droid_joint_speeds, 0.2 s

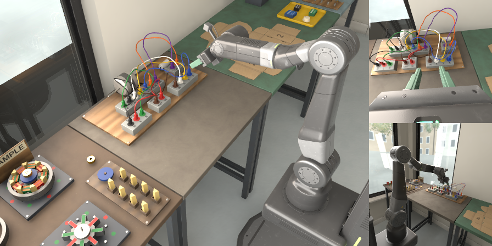R joints 3 15 87 5 34 -6, 617 -88 1032, 71 0 -70, 0 -100 0, 44. Torso joints 305. Base. Camera -49 845 1839, 44 -55 -71, -80 -60 -3

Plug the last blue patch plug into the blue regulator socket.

done
